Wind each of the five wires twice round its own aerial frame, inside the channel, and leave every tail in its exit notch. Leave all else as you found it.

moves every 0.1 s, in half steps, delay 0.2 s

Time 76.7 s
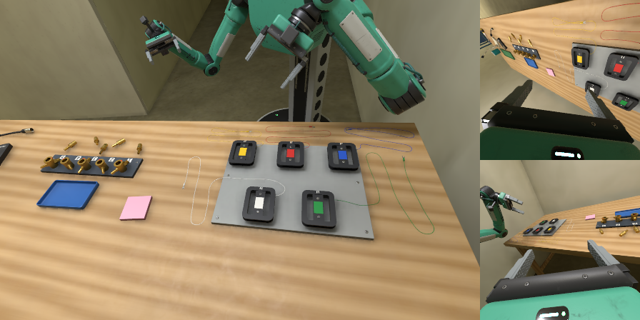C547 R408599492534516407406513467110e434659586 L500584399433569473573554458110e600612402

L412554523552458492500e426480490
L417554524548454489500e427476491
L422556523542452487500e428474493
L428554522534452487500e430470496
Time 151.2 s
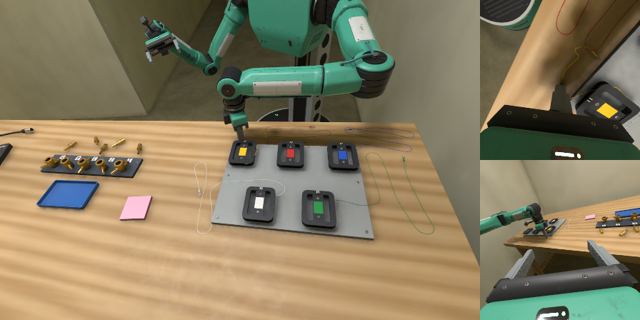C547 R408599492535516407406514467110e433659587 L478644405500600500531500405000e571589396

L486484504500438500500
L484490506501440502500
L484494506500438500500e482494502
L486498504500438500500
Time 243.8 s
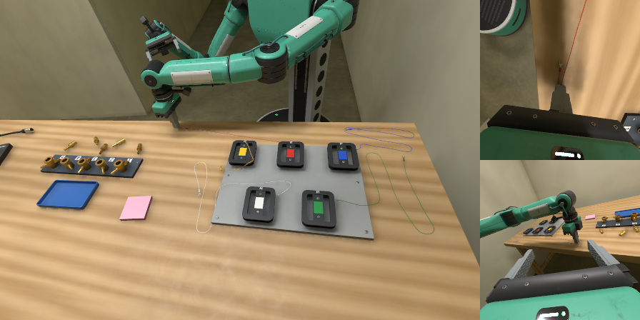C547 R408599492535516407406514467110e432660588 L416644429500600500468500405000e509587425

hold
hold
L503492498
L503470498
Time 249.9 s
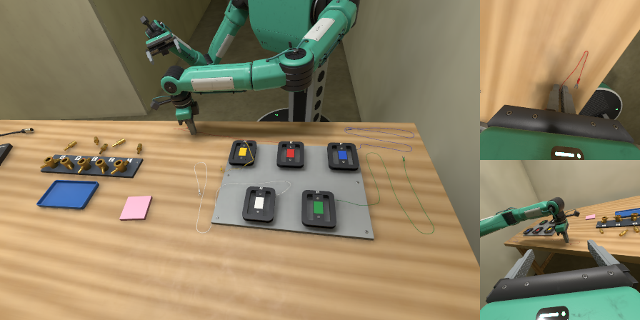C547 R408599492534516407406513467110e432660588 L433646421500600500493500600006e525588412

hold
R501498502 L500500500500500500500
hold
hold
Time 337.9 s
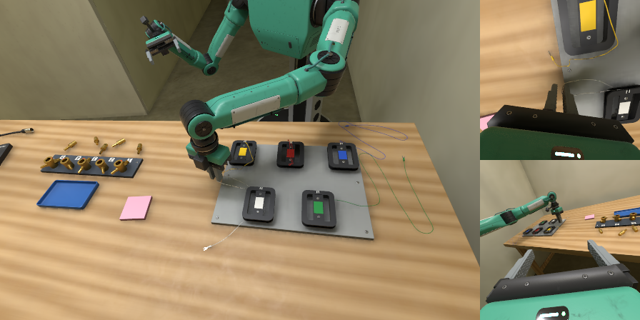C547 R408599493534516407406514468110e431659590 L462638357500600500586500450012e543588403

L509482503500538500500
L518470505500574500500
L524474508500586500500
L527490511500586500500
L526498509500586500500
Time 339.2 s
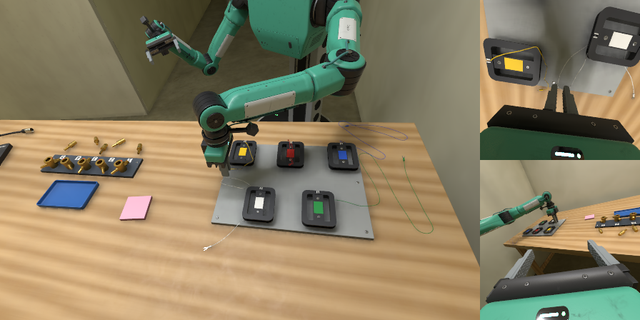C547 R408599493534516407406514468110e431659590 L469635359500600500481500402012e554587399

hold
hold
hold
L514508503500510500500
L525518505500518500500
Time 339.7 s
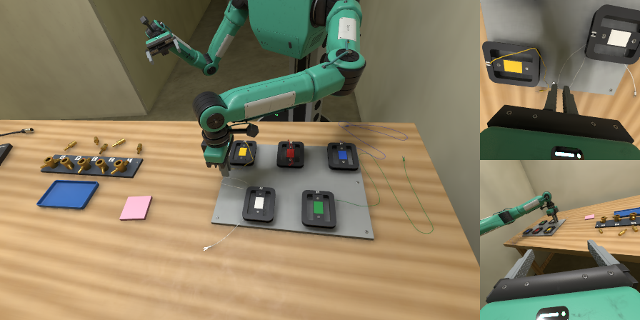C547 R408599493534516407406514468110e431659590 L469635359500600500479500402012e553587399

L521524503500514500500
L511524502500508500500
L504520502
L501516502
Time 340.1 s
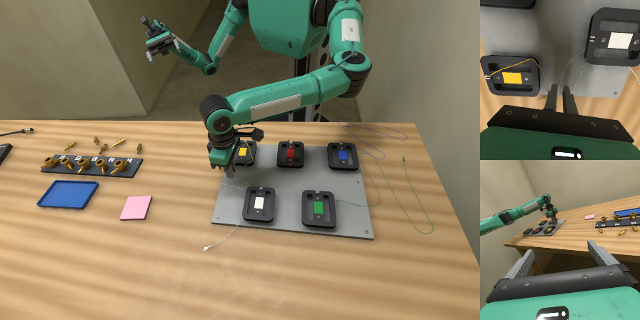C547 R408599493534516407406514468110e431659590 L473638359500600500470500405012e557589398

L501514502
L503514501
L503508501
hold
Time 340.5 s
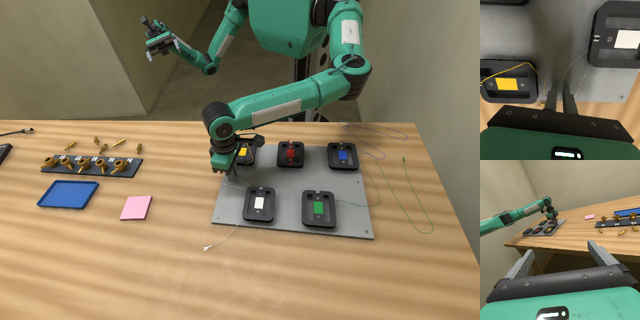C547 R408599493534516407406514468110e431659590 L473643359500600500469500405012e558591398

hold
L503506501500500500488
hold
hold
hold
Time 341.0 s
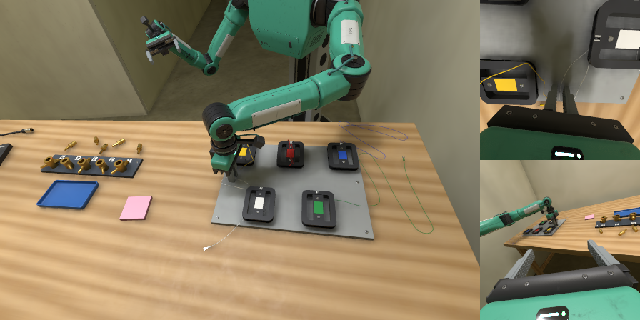C547 R408599493534515407406514468110e432659590 L473643359500600500469500405011e558591398

hold
hold
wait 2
L492494506500484500500
L481484511500466500500
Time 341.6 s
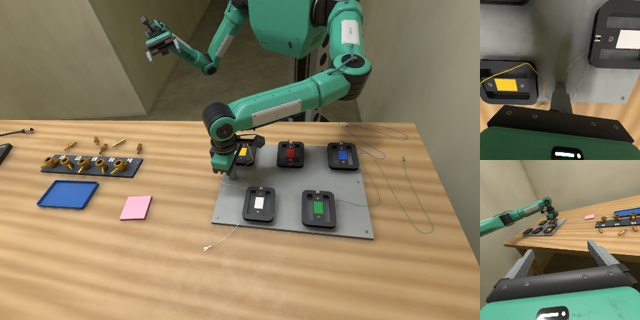C547 R408599493534515407406514468110e431659590 L473643359500600500469500405000e558591398

L473482513500454500500
L474488515498448501500
L476494514498446501500
L476496514501446502500
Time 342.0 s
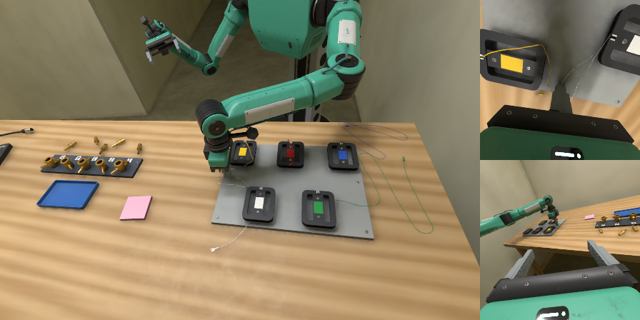C547 R408599492534516407406514468110e431659590 L469641361500600500495500400000e554590399

L476496511500446500500
L475498509500446500500
L476498507498446501500
L474498505498446501500
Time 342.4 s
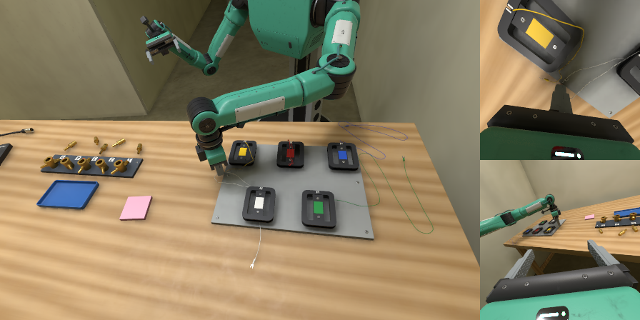C547 R408599493534516407406514468110e431659590 L463640364500600500536500407000e549590400

L475496502500446500500
L473496503500446500500
L471498500500444500500
L473500499500448500500
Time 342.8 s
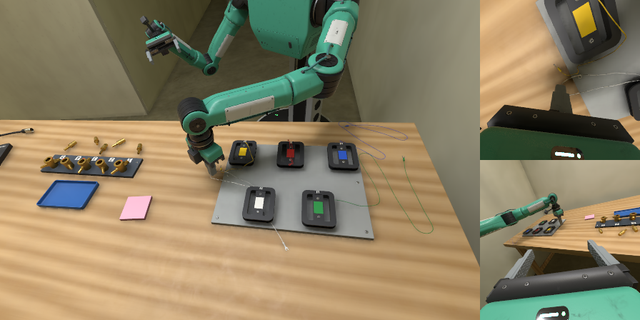C547 R408599493534516407406514468110e431659590 L457640364500600500571500430000e542590403

L477500498498460501500
L481498501499474503500
L486498504499488503500
L488498511
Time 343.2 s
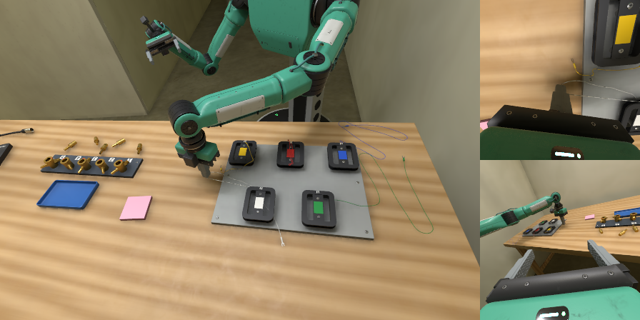C547 R408599492534516407406514468110e431659589 L453641363501600499591499459000e535589407

hold
hold
hold
L492498510
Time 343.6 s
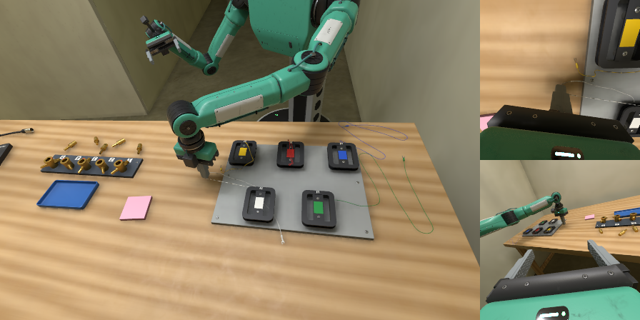C547 R408599492534516407406514468110e431659590 L452641362501600499593499464000e533589407

R500500500 L497500507502504503512
L497500507
hold
R502498503
R506496501 L504494502
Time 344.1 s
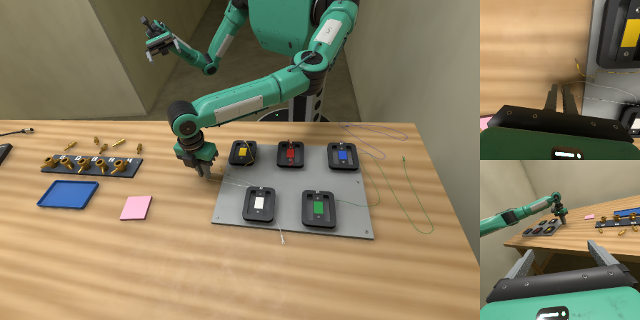C547 R407599493534516407406514468110e431659590 L451641363501600499593499463012e533589407

L504480502
L502466503
R499498503 L499472503
hold
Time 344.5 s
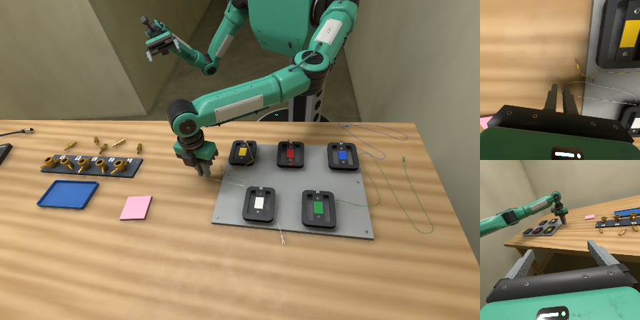C547 R408599492534516407406514468110e431659590 L452639363500600500593500462012e534588407

L501498502
hold
R503498501 L501496502500508500500
L504490499500546500500
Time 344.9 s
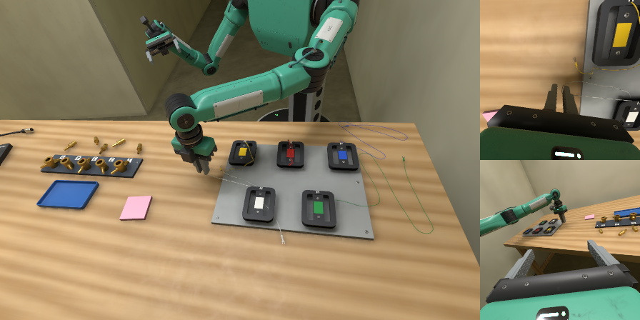C547 R408599493534516407406514468110e431659590 L452636363500600500593500462012e534587407

L508484497500586500500
L515486490500602500500
L520492487501606502500
L524498486501608502500
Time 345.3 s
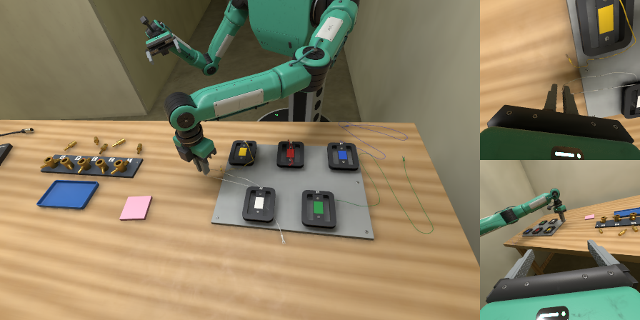C547 R408599492534516407406514468110e431659590 L452634362500600500575500434012e534586407

L526500488500604500500
L522502493500586500500
L513504498500564500500
L508504502500544500500
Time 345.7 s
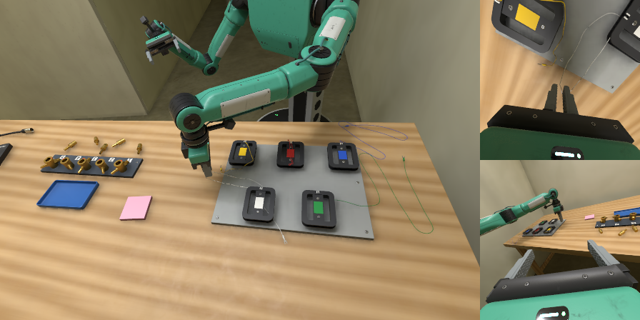C547 R408599493534516407406514468110e431659590 L457634359500600500504500400012e538585405

L506500501500526500500
R501498502 L504500502500514500500
hold
L501498502500502500500
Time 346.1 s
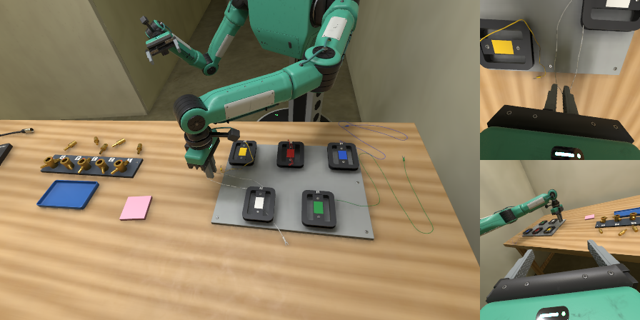C547 R408599492534516407406514468110e431659590 L459635359500600500468500405012e540585404

hold
hold
L503498501
hold
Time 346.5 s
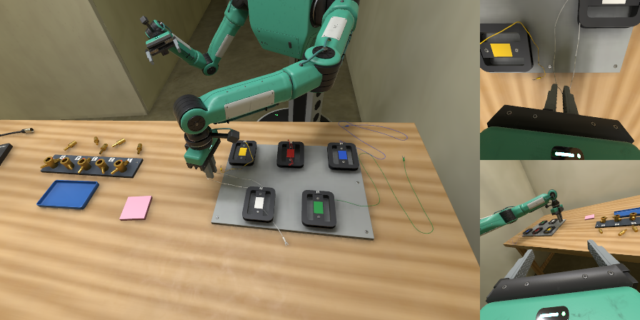C547 R408599493534516407406514468110e431659590 L459635359500600500465500406012e540585404

hold
L504498502
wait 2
L503498501
hold
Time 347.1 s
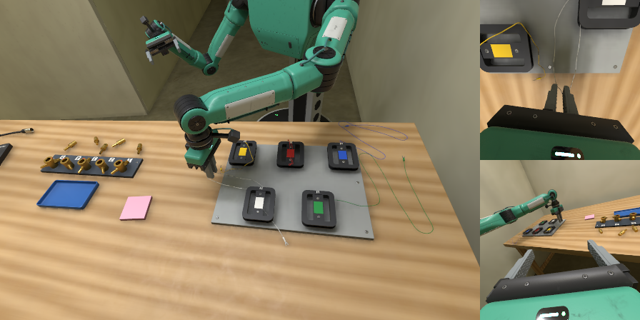C547 R408599493534516407406514468110e431659590 L459635359500600500465500406012e540585404

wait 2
L492496510
L482496517
L478496517
L478494517
L479488516
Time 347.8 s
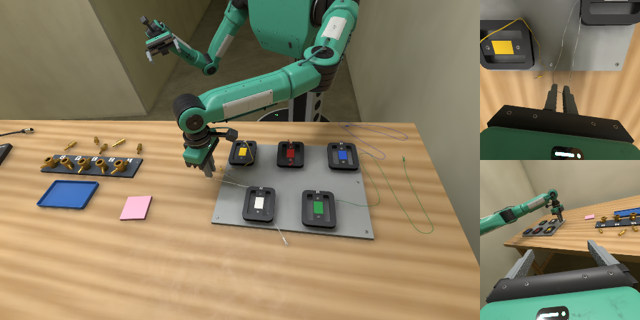C547 R408599492534516407406514468110e431659590 L457635360500600500465500406012e539585404

L483482511
L487484509
L492488506
hold
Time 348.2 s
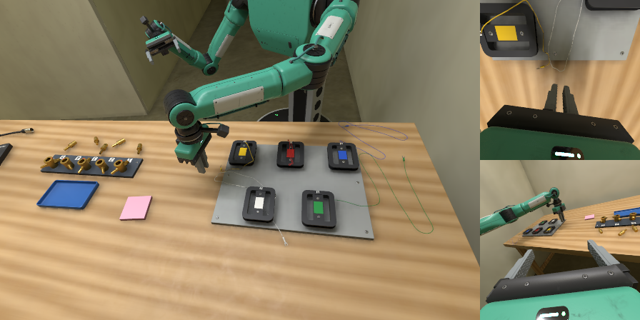C547 R408599493534516407406514468110e431659590 L452633363500600500465500406012e534584407

hold
hold
L517508496492510488500
L531516489486518476500
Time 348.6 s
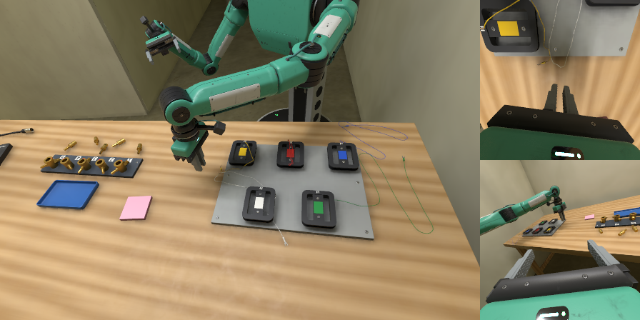C547 R408599493534515407406514468110e431659590 L450631363500600500465500406012e532583407

L534518487486522471500
L533518485484522470500
L530522487482520469500
L525522491483516471500
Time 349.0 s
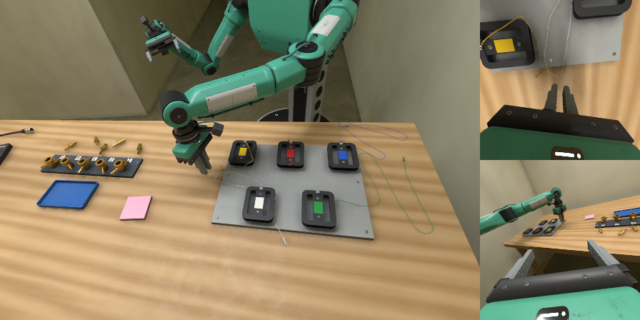C547 R408599493534515407406514468110e431659590 L455635361514599492455499411012e530583409

L517520493484512477500
L509516496488508482500
L504516499493504490500
L502518503499500498500
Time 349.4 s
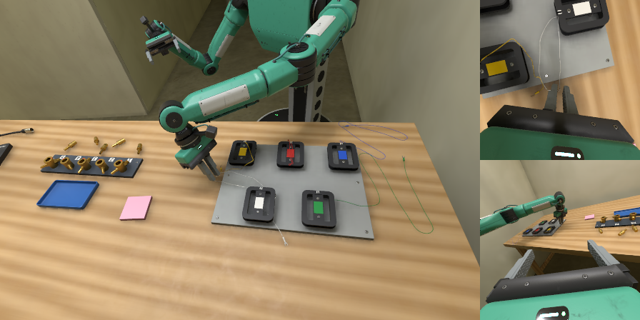C547 R408599493534516407406514468110e431659590 L460640359533592477443500418012e527584411

L496514508508494512500
L488508511516490523500
L489506509520490530500
L493504507518492531500
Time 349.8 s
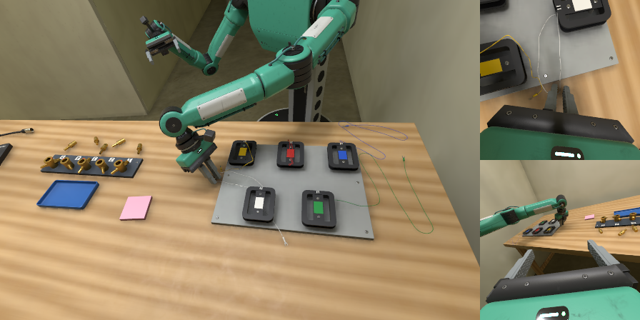C547 R408599493534515407406514468110e431659590 L460644359534591477443500418012e525586412

L493502507518494531500
L491500508518492531500
L493498507518492531500
L491498508518492531500
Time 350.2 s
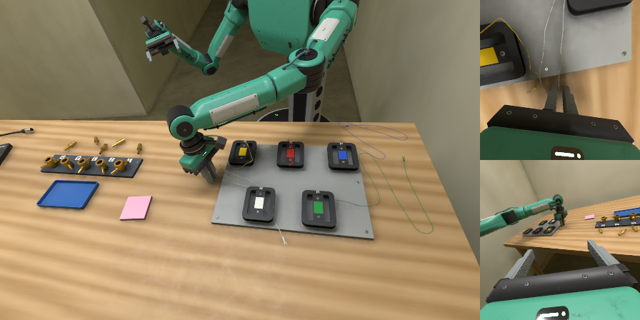C547 R408599493534515407406514468110e431659590 L457645361514599491449499414012e533588407

L487498509513494523500
L482498512507494514500
L477498516506494508500
L480498513504496507500
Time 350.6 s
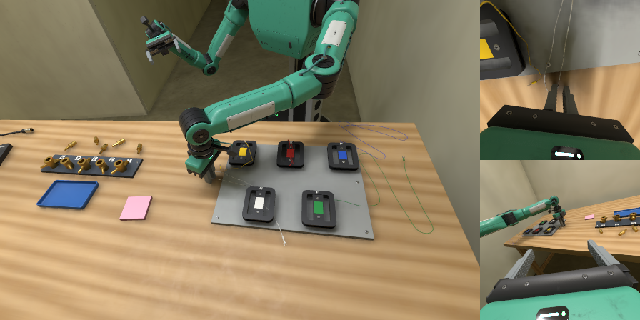C547 R408599492534516407406514468110e431659590 L454645362493600503454500411012e541591404

L488498508
L498498504
hold
hold
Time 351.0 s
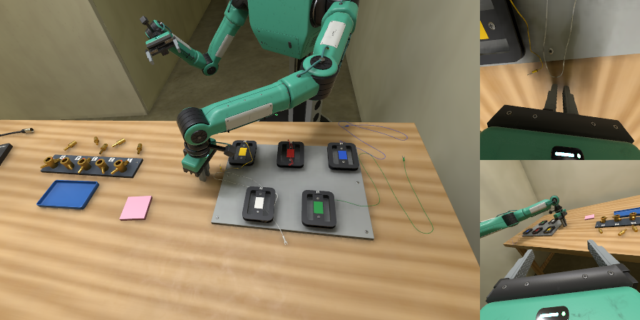C547 R408599493534516407406514468110e431659590 L450645364488599506457500410012e539592405

hold
L500482500494498492500
L498466497491496482500
L496466498492498484500
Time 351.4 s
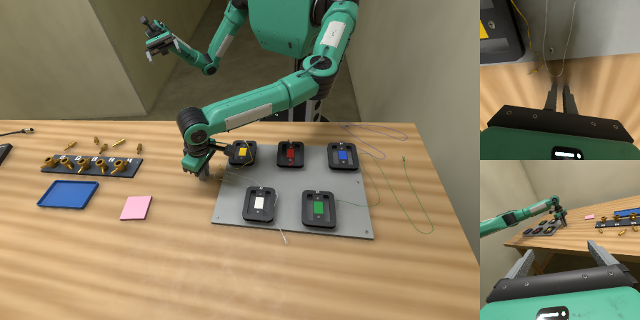C547 R408599493534516407406514468110e431659590 L450645364487599506457500410012e539592405

L498476501494498487500
L502486499
hold
hold
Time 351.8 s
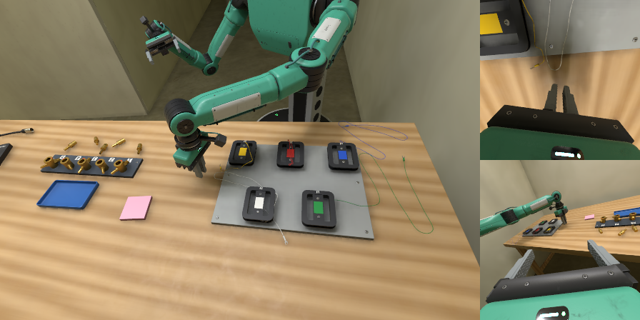C547 R408599493534515407406514468110e431659590 L449639364499600500459500409012e532586408

hold
L524500496500488500500
L545504489500476500500
R504498499 L555506485500474500500
